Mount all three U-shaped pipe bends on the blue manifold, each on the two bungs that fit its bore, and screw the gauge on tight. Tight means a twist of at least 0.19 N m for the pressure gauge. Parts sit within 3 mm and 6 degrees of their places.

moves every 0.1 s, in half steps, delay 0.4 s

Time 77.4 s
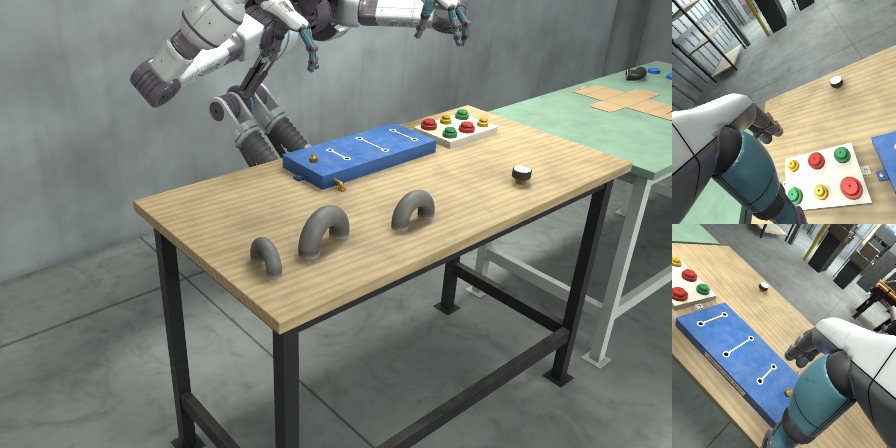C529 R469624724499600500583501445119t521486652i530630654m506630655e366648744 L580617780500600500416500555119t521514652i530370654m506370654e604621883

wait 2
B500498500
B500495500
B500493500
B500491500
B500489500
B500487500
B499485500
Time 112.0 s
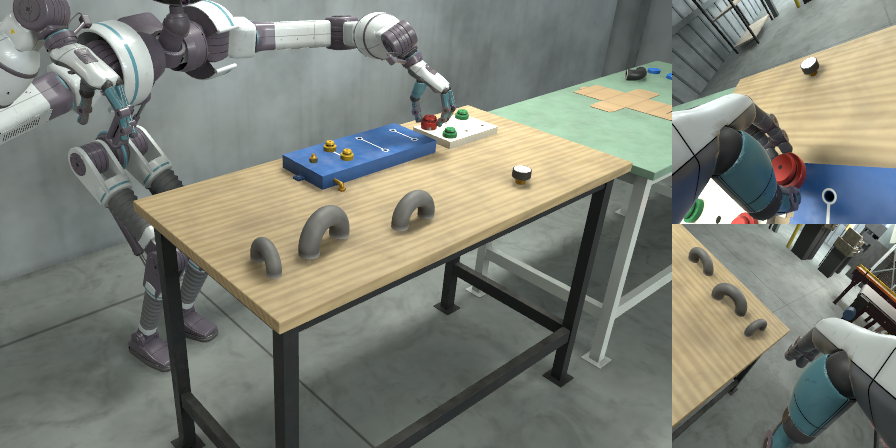C529 R378624588499600500584501445119t521486652i530630654m506630655e275648606 L567667731500600500405500531044t521475653i534410654m509411654e507632847

L428504443e519502454
L439506455e515504459
L457510469e511504468
L475508481500500500500
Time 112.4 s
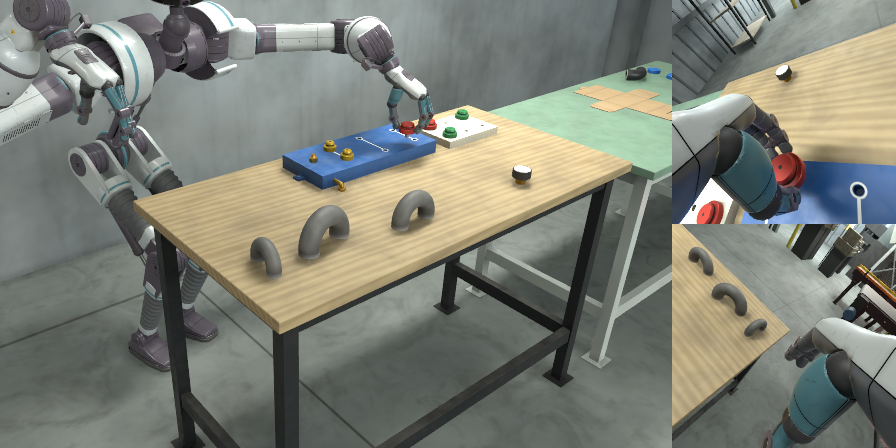C529 R378624588499600500584501445119t521486652i530630654m506630655e275648606 L549668717500600500405500531044t521475653i534410654m509411654e511633837

L490508492
L497506497
hold
hold
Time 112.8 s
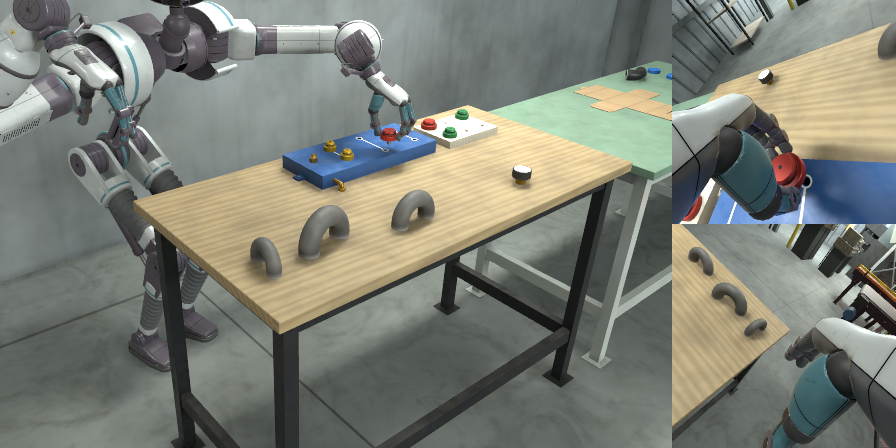C529 R378624588499600500584501445119t521486652i530630654m506630655e274648606 L538669708500600500405500531044t521475653i534410654m509411654e513634831

hold
L499504502
L497508501
L497512501
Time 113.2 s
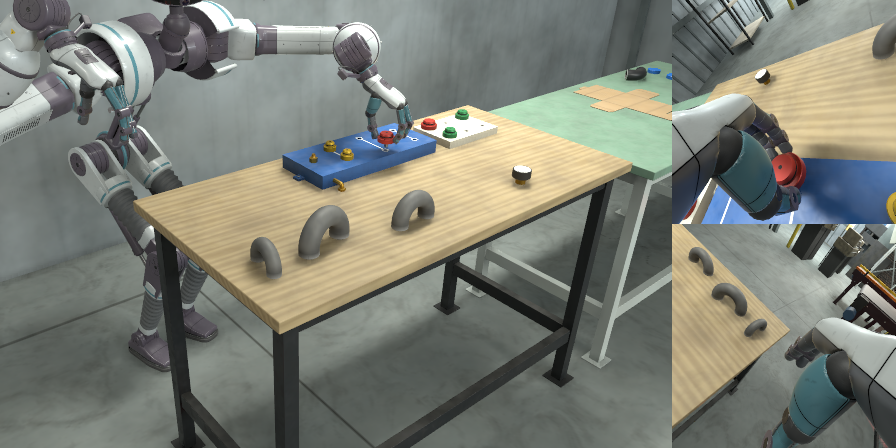C529 R378624588499600500584501445119t521486652i530630654m506630655e274648606 L537671707500600500405500531044t521475653i534410654m509411654e514635830

L500512500
L500512500
L500512500
L500514500
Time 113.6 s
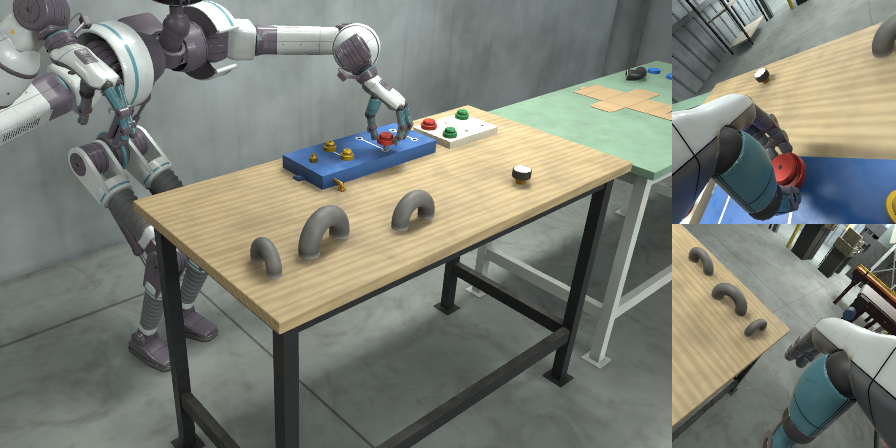C529 R378624588499600500584501445119t521486652i530630654m506630655e274648606 L537672707500600500405500531044t521475653i534410654m509411654e513635830

L500516500
L500516500
L498514499
hold
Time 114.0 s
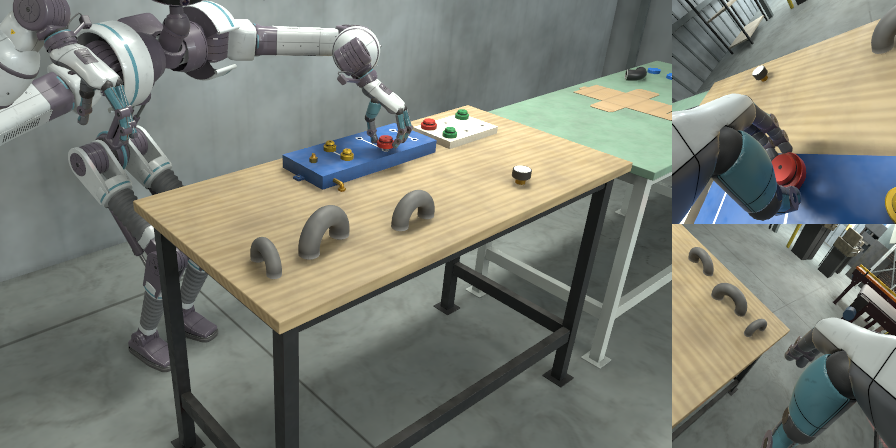C529 R378624588499600500584501445119t521486652i530630654m506630655e274648606 L537675707500600500405500531044t521475653i534410654m509411654e513637831

L500502500
hold
hold
Lt501491499i499504500m500504499
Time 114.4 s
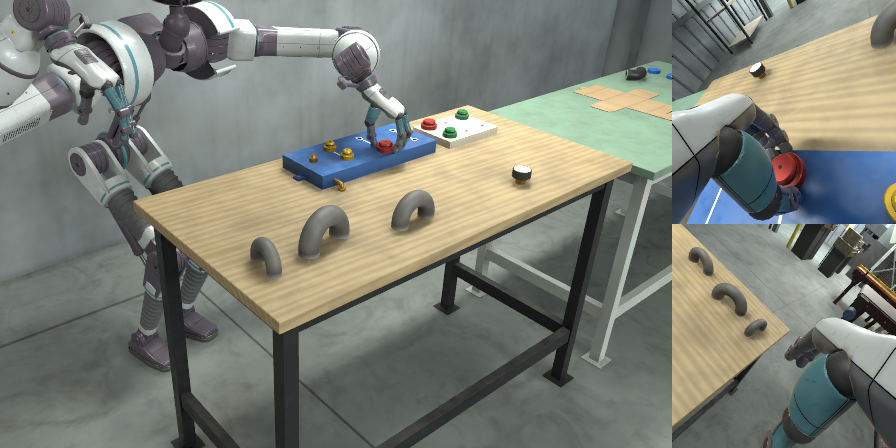C529 R378624588499600500584501445119t521486652i530630654m506630655e274648606 L537678707500600500405500531044t521475653i534410654m509411654e513638831

L500500500t500501500i500501500m500501500
L500498500i500499500m500499500
L500496500
L500490500t500501500i500499500m500499500
L500482500i500499500m500499500
L503470505t500504500i500495500m500495500
L509462511i500496500m500495500e499478510
L522464530i500497500
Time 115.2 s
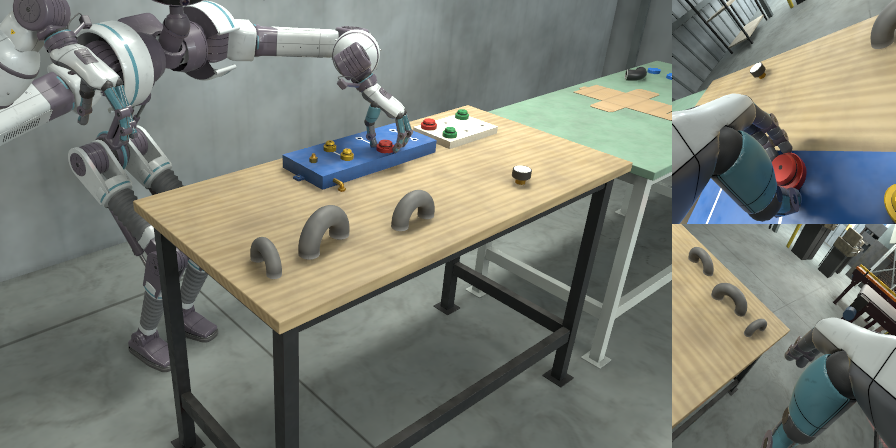C529 R378624588499600500584501445119t521486652i530630654m506630655e274648606 L537677707500600500405500531048t521477653i534408655m509409655e513638831

L535474549t500501500
L547482570t500502500i500497500m500497500
L555488583e468490578
L560492589e464488579
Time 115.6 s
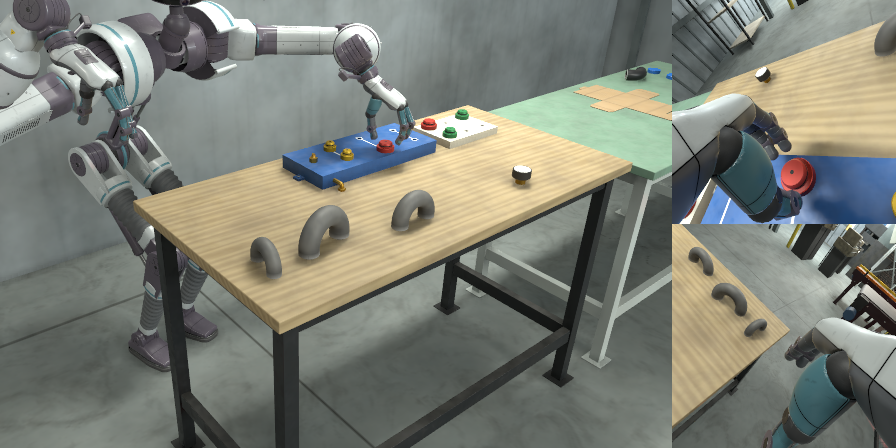C529 R378624588499600500584501445119t521486652i530630654m506630655e274648606 L539670710500600500405500531056t521480653i534404655m509404655e512634833

L561494589e461492574
L561498589e461492569
L561500589
L561500589
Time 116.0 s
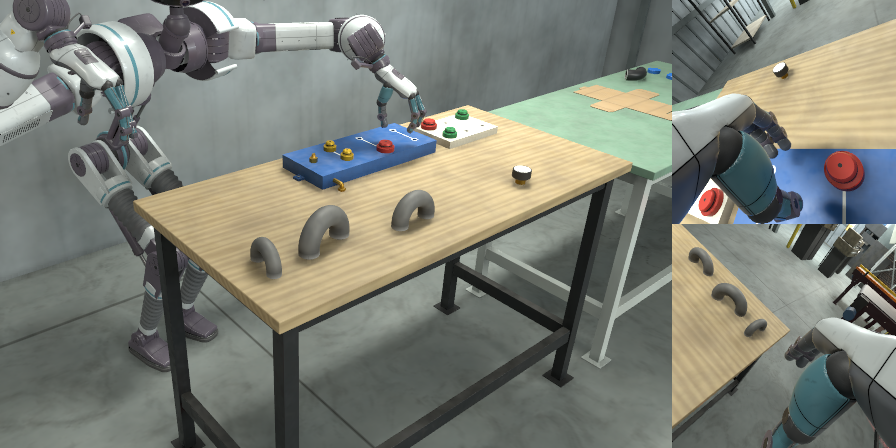C529 R378624588499600500584500445119t521486652i530630654m506630655e275648606 L550667727500600500405500531060t521482653i534402655m509401655e506632848

L562498587
L559502584
L554504579500500500500
L545506567
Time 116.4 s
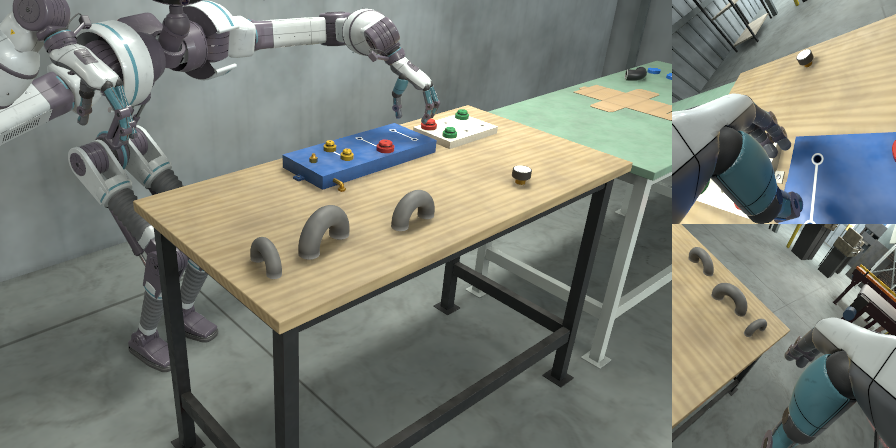C529 R378624588499600500584500445119t521486652i530630654m506630655e274648607 L562667745500600500405500531060t521482653i534402655m509401655e498631861

L534508551
L522510535
L515510519
L506506508
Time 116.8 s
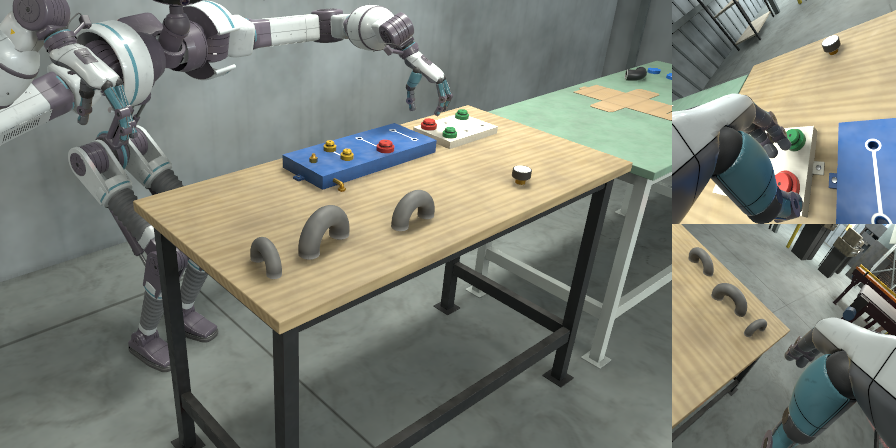C529 R378624588499600500584500445119t521486652i530630654m506630655e274648607 L573667762499600500405499531060t521482653i534402655m509401655e492631869

L501502503
hold
hold
L499508497
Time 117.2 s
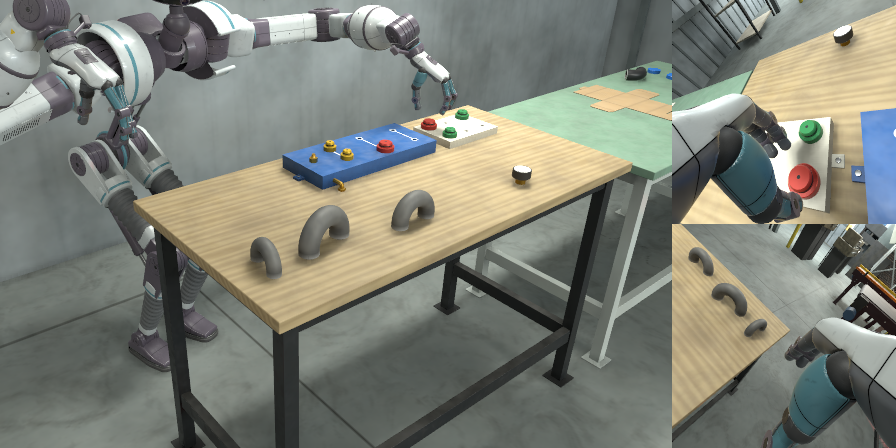C529 R378624588499600500584501445119t521486652i530630654m506630655e274648607 L577669767500600500405500531060t521482653i534402655m509401655e490631871

L497520495
L498534493e499500502
L499544496
L500544500
L497538501t501498500i500502500m500502500
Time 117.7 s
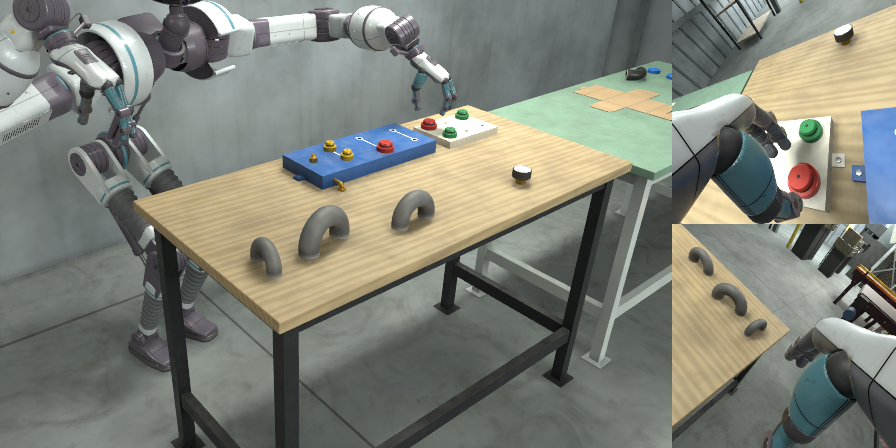C529 R378624588499600500584501445119t521486652i530630654m506630655e274648607 L576671767500600500405500531060t521482653i534402655m509401655e490631871

L500526500t501494500i500505500m500505500
L500516500t500491500i500509500m500509500
L500508500t500489500i500510500m500510500
Lt500495500i500506500m500506500
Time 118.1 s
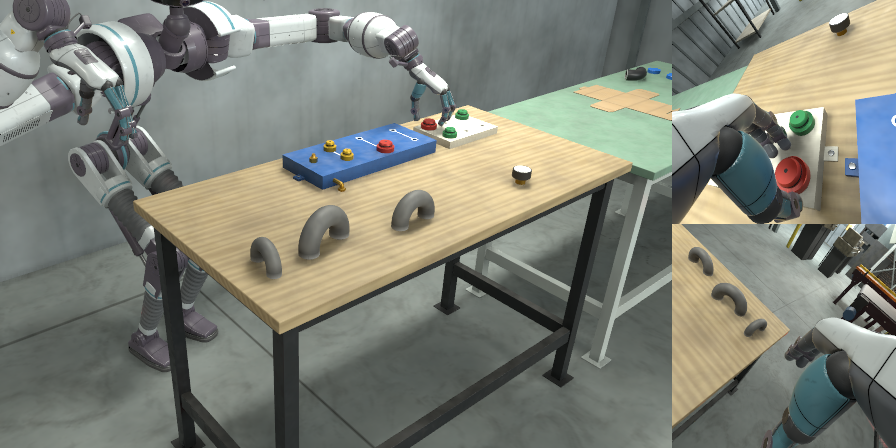C529 R378624588499600500584501445119t521486652i530630654m506630655e275648606 L576680766500600500405500531060t521482653i534402655m509402655e489632872

Li499502499m500501499
Lt501489498i499504499m500503498
Lt502484497i499507499m500506498
Li499507499m500506498
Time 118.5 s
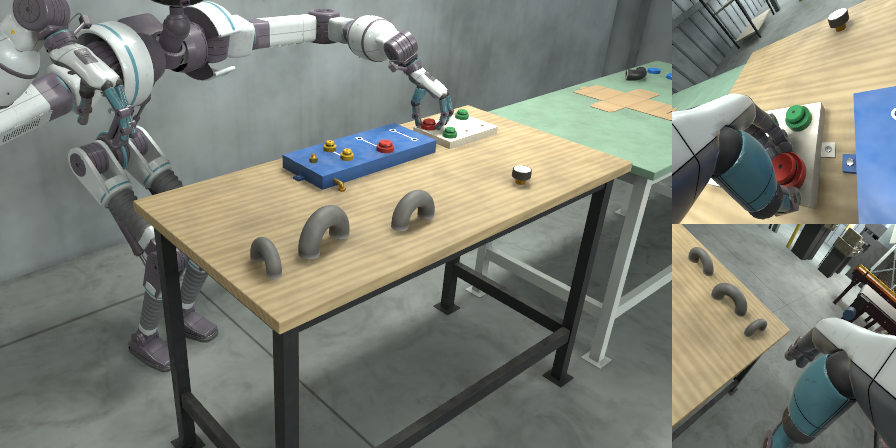C529 R378624588499600500584501445119t521486652i530630654m506630655e275648606 L576681766500600500405500531045t521475653i534409655m509410655e489632872

L500494500t501483497i499511499m500509498
L500486500i499511498
L501474498
L499466497
L489462494
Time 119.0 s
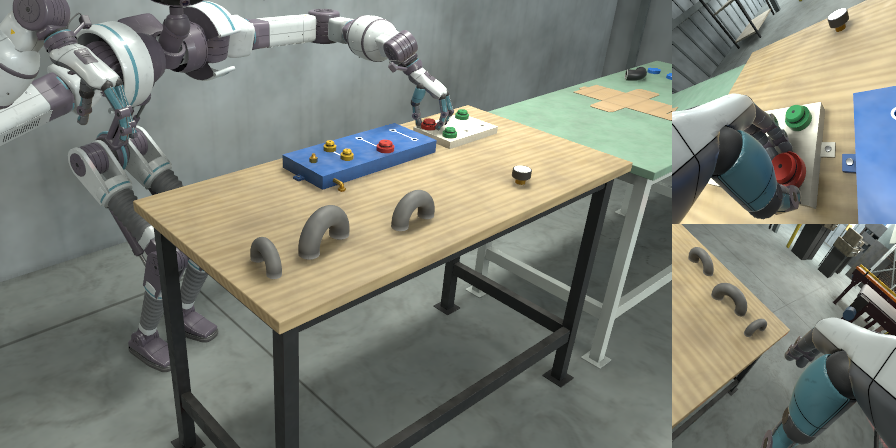C529 R378624588499600500584501445119t521486652i530630654m506630655e275648606 L576681766500600500405500531044t522473653i534409655m509409654e489632872

L477462486
L456466473
L438474459
L420482449e506492494
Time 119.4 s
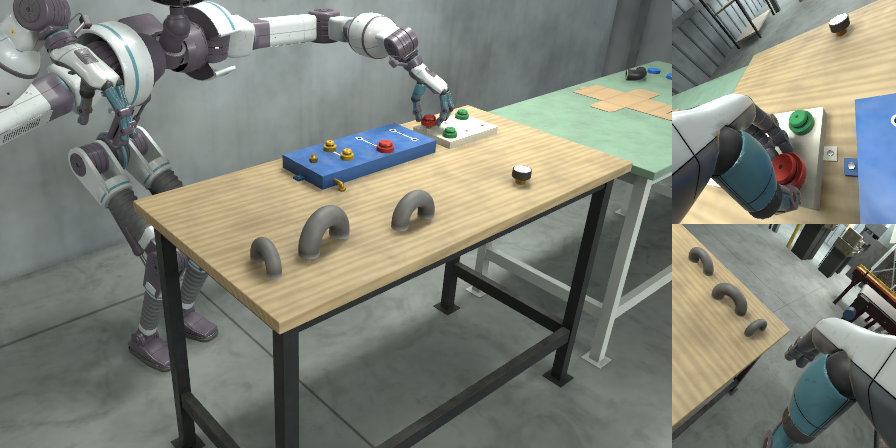C529 R378624588499600500584501445119t521486652i530630654m506630655e275648606 L576676766500600500405500531044t521474653i534410655m509410654e489631872

L411488444
L407490443
L405496442
L407496443t503482496i498509498
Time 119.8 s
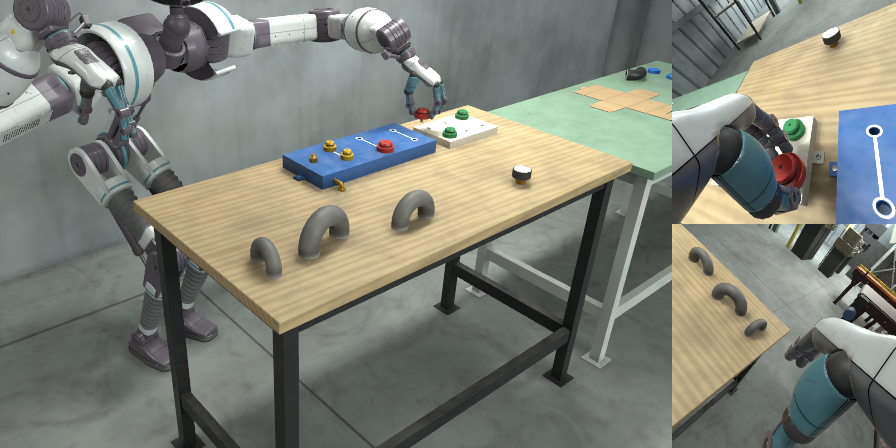C529 R378624588499600500584501445119t521486652i530630654m506630655e274648606 L566670759500600500405500531044t521474653i534410655m509410654e490630871

L407498443e527500469
L407500443
L411498444
L421498451
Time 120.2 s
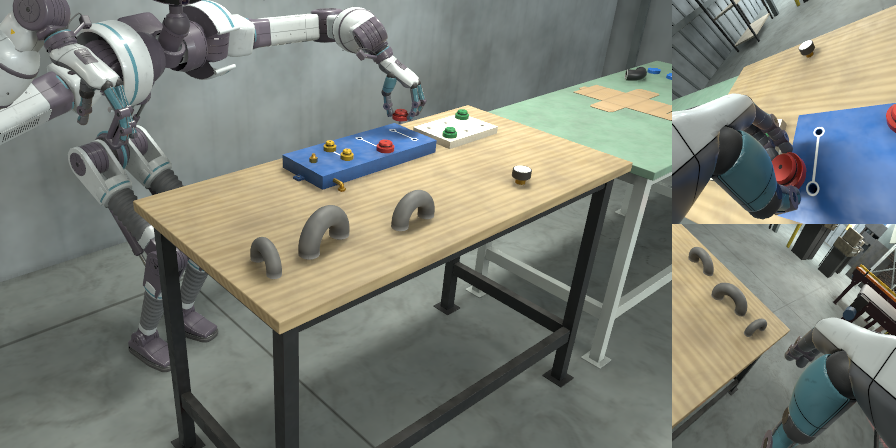C529 R378624588499600500584501445119t521486652i530630654m506630655e274648607 L546668747501600500405501531044t521474653i534410655m509410654e494631866

L435504460
L454506473
L472508483
L488506492
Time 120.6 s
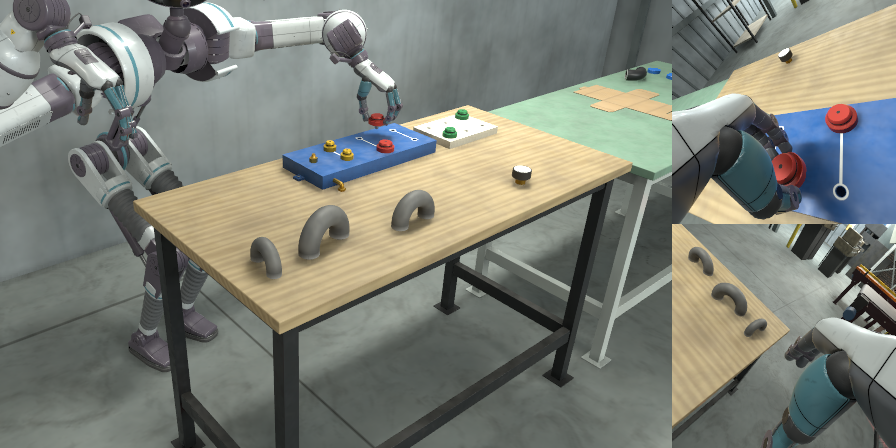C529 R378624588499600500584501445119t521486652i530630654m506630655e275648606 L528668735500600500405501531044t522474653i534410655m509410654e501632857

L496504499
Lt500482496i499510498
hold
hold
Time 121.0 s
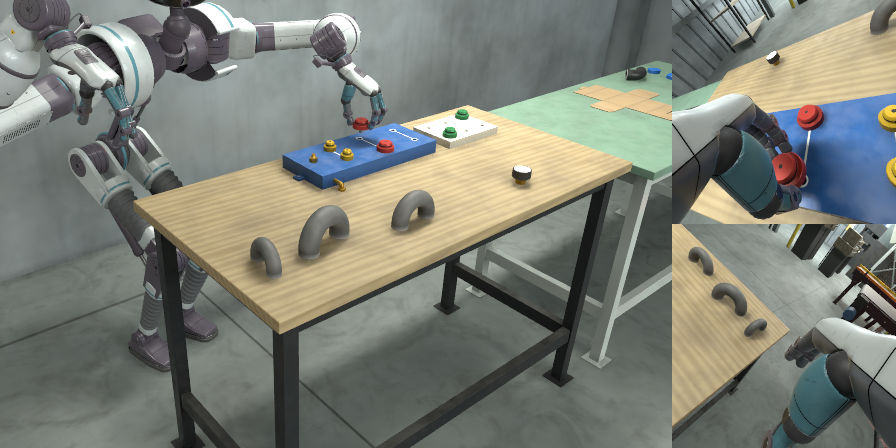C529 R378624588499600500584501445119t521486652i530630654m506630655e275648606 L519670730500600500405500531044t522474653i534410655m509410654e504633852

L500506500
L500512500
L500516500
L500514500
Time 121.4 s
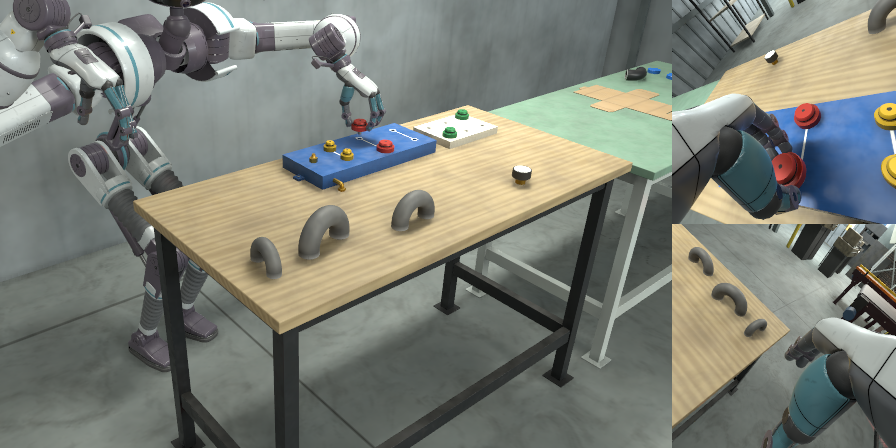C529 R378624588499600500584501445119t521486652i530630654m506630655e275649606 L519670730500600500405500531044t521474653i534410655m509410654e504633852

L500512500
L500512500
L500514500e498498508
L500518500
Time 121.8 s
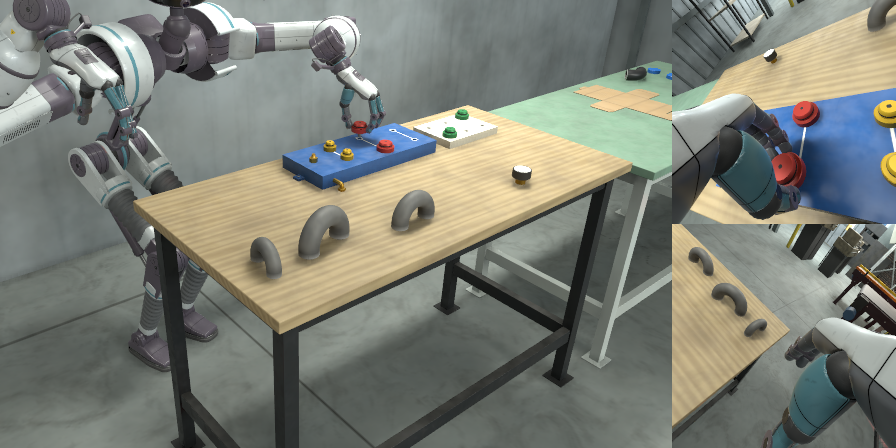C529 R378624588499600500584501445119t521486652i530630654m506630655e275649606 L519673730500600500405500531044t521474653i534410655m509410654e503634852

L500516500
L500514500
L500506500498500499500
hold
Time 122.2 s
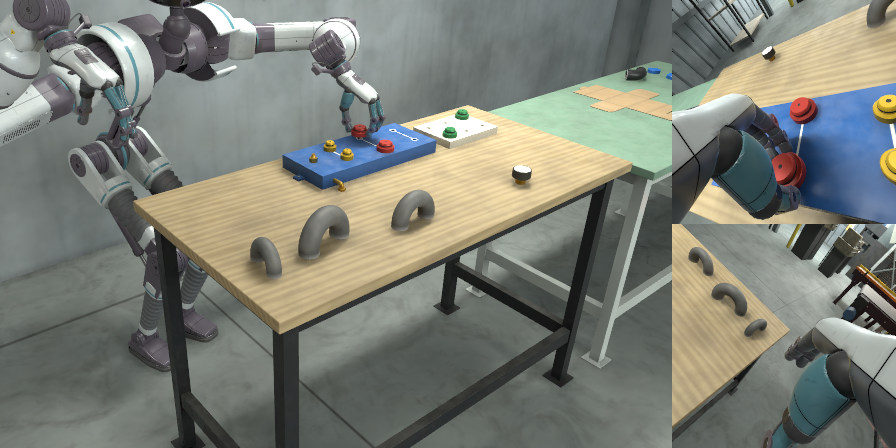C529 R378624588499600500584501445119t521486652i530630654m506630655e275648606 L519676730500600500405500531044t521474653i534410655m509410654e503634853

hold
Lt502487498i499507499m500506499
L500500500t501496500i500502500m500502500
L500498500t500501500i500499500m500499500
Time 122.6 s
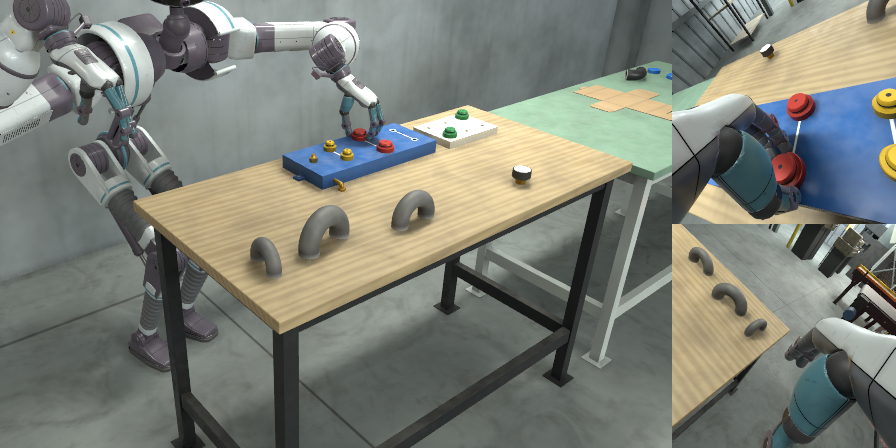C529 R378624588499600500584501445119t521486652i530630654m506630655e275648606 L519678730500600499405500531044t521474653i534410654m509410654e503635853

L500496500
L500490500i500499500m500499500
L500482500t500500499i500499500m500499500
L504468501t500503500i500497500m500497500
L510456503500498500500t500505500i500496500m500495500
L529456507500492500500
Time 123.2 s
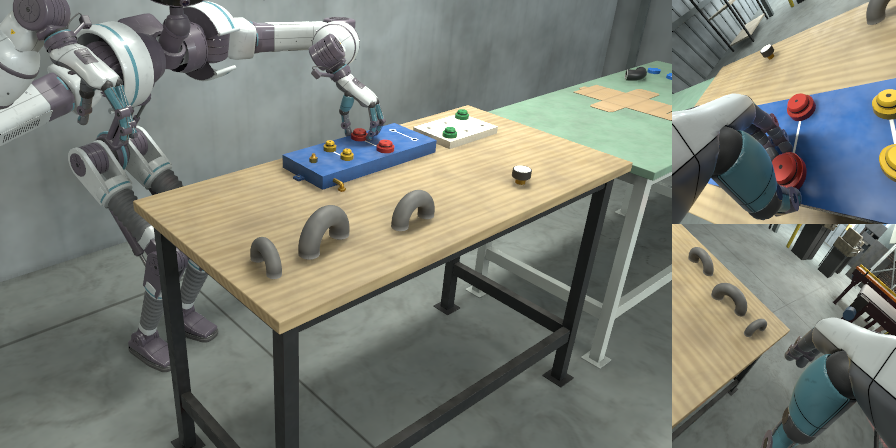C529 R378624588499600500584501445119t521486652i530630654m506630655e275648606 L519677730500600499405500531047t521476653i534408655m509409655e503635853

L549466512502488501500t500501500i499500500m500499500
L574476520502486501500
L593484524500482500500e496486505
L605490528500478500500
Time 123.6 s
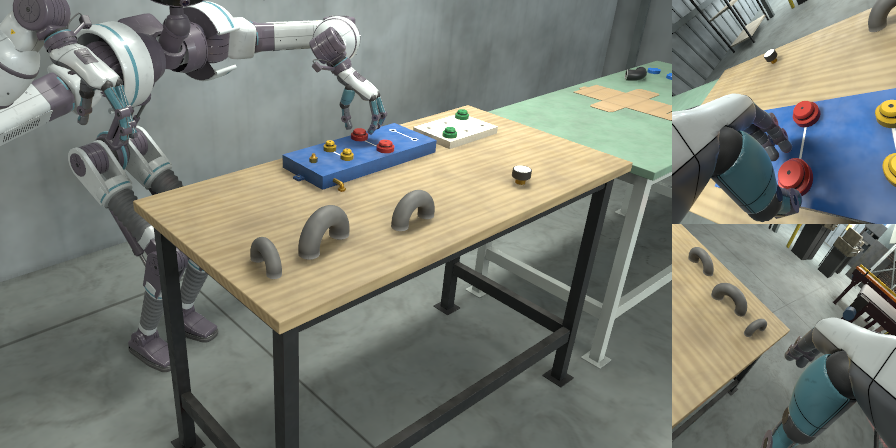C529 R378624588499600500584501445119t521486652i530630654m506630655e275648606 L520670730500600499405500530054t521479653i534405655m509405655e503633853

L608496529501476498500i500499500
L610502530501476498500
L610504530501478498500
L610506530501478498500
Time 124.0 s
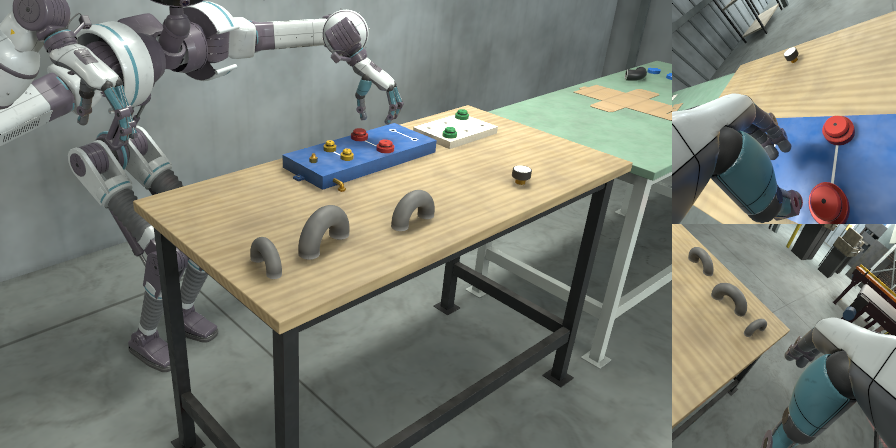C529 R378624588499600500584500445119t521486652i530630654m506630655e275648606 L537665734499600499402499518054t521479653i533405655m509405655e503630854

L611506528501476498500e509500484
L607508526501476498500e511500478
L601508525501478496500e511502478
L587512522501482496500e511504478
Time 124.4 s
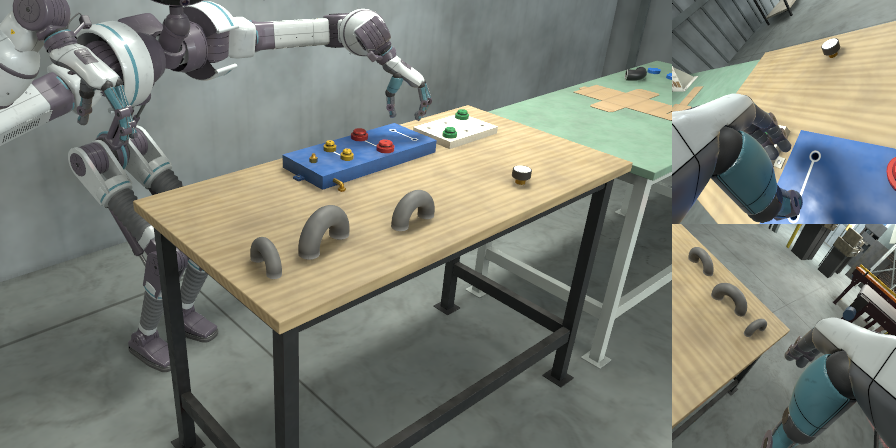C529 R378624588499600500584500445119t521486652i530630654m506630655e274648606 L559665741498600500400498502055t521479653i533404655m509405655e504632851

L570512517499486497500
L547512511499490497500
L527512507501494496500
L510510503
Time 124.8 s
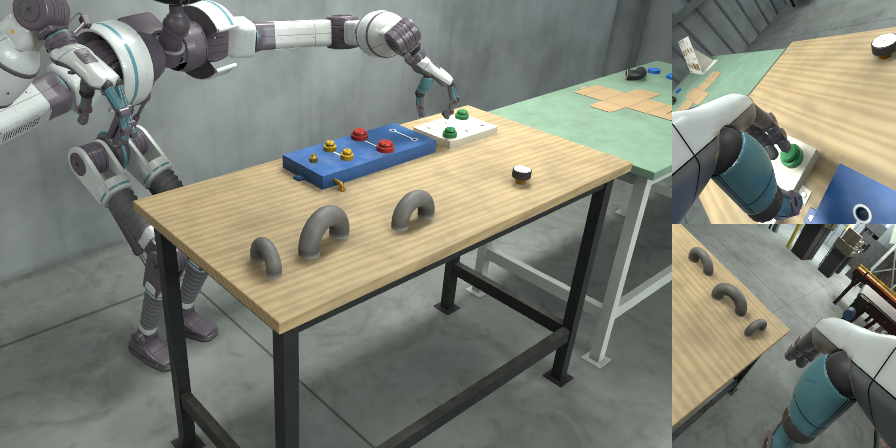C529 R378624588499600500584501445119t521486652i530630654m506630655e274648607 L581667747498600500401498486055t521479653i533404655m509405655e507632846

L502504501
hold
hold
L501510496
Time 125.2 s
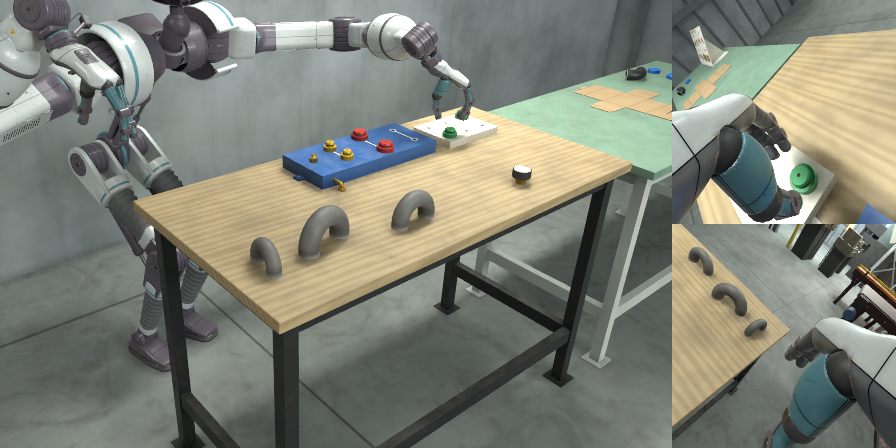C529 R378624588499600500584501445119t521486652i530630654m506630655e274648606 L590669750499600500402499479055t521479653i533404655m509405655e508633844

L501520492
L501534492
L501542496
L500544500
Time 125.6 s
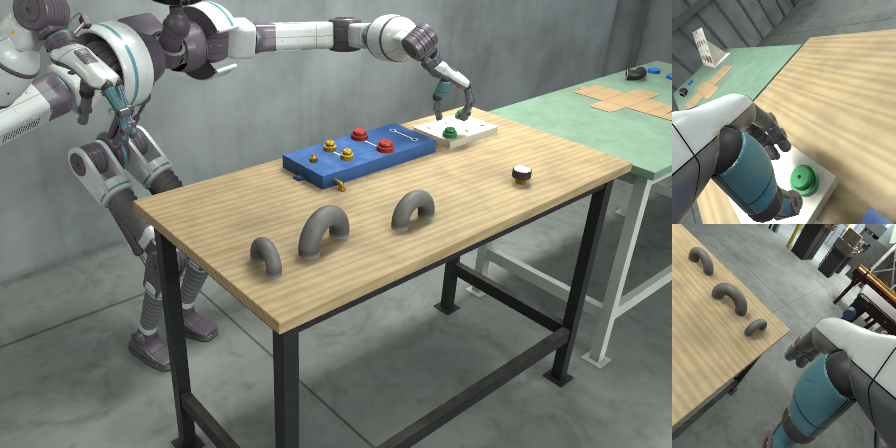C529 R378624588499600500584501445119t521486652i530630654m506630655e274648606 L590670750500600500402500479055t521479653i533404655m509405655e508633844

L500538500t500498500i500502500m500502500
L500524500t500495500i500505500m500506500
L500516500t500492500i500508500m500509500e499498502
Lt500490500i500510500m500510500
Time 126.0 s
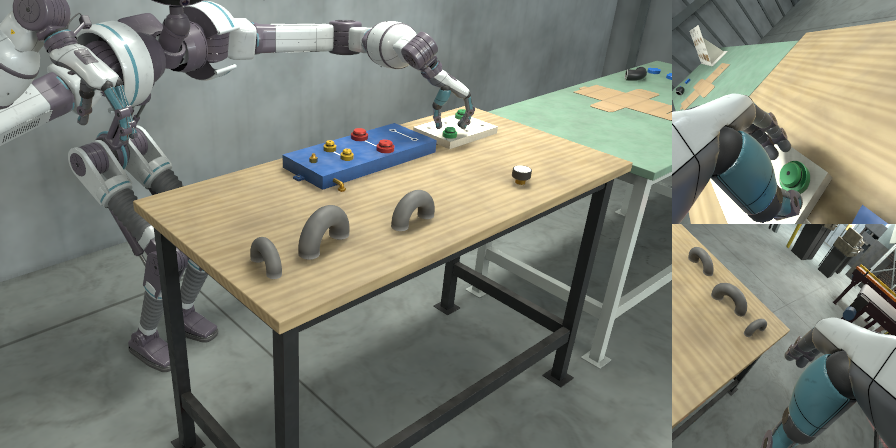C529 R378624588499600500584501445119t521486652i530630654m506630655e274648606 L590678748500600500402500479055t521479653i533404655m509405655e508636844

Lt500490500i500510500m500506500
Lt500501500i500501500m500502499
Lt501494499i500502499m500504498
Lt501487497i499505498m500507497
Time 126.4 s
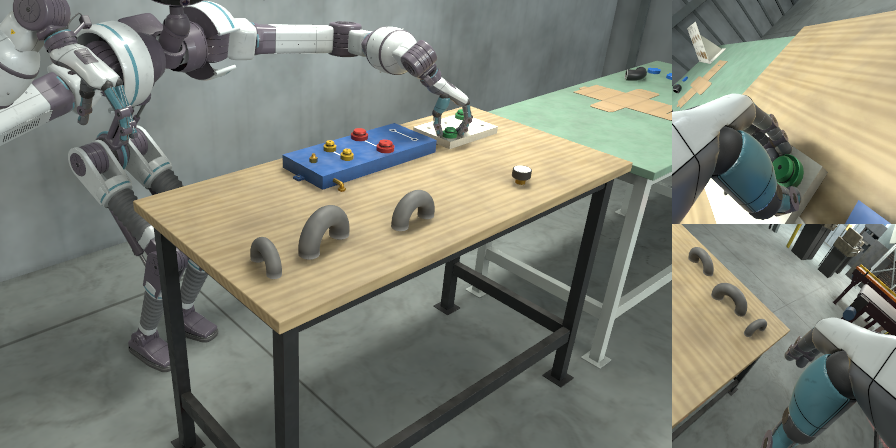C529 R378624588499600500584501445119t521486652i530630654m506630655e274648606 L591681748500600500402500479041t521473653i533412655m509412655e508636844

Lt502482496i499508498m499509497
L500496500
L500486500t501482496i499509498m500510497
L500474500
L498466499
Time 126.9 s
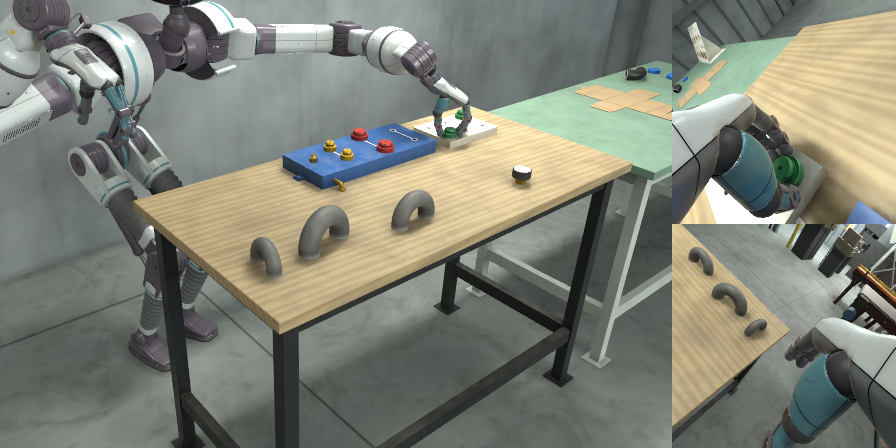C529 R378624588499600500584501445119t521486652i530630654m506630655e274648606 L590681748500600500402500479039t521472653i534413655m509414654e508636844

L486464491
L470466482
L449472469
L430476456e506490487
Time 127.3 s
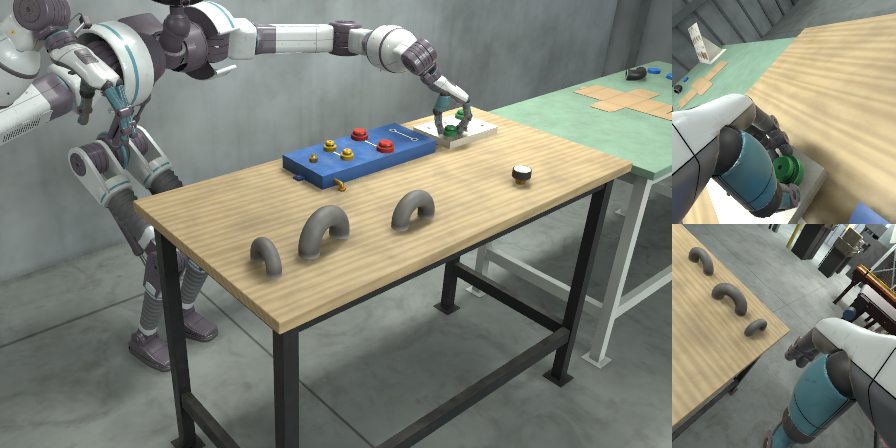C529 R378624588499600500584501445119t521486652i530630654m506630655e275648606 L590678748500600500402500479038t522472653i534414654m509414654e508635844

L416480448e508492482
L412484446e510496476
L419490451e511500472
L433496459e511502474
